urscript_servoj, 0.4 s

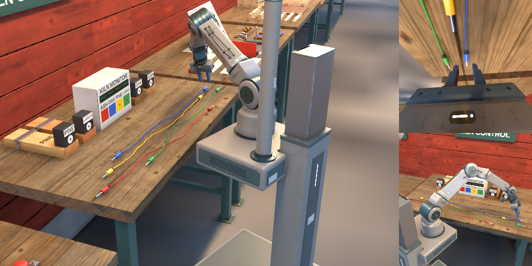R joints 8 55 -34 79 17 34 34, 631 -373 64, 13 -40 -91, 94 33 -1, 32. Torso joints 518. Base. Camera -841 1357 856, 59 -68 -43, -75 -66 0
servoj([0.1354, 0.9671, -0.5913, 1.3778, 0.2904, 0.5923, 0.5906])
rq_move(181)
set_torso([0.518])
set_base([0.000, 0.000, 0.0000])

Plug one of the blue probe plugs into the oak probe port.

servoj([0.1348, 0.9886, -0.5968, 1.3604, 0.2957, 0.5986, 0.6126])
set_base([0.000, 0.000, -0.0007])
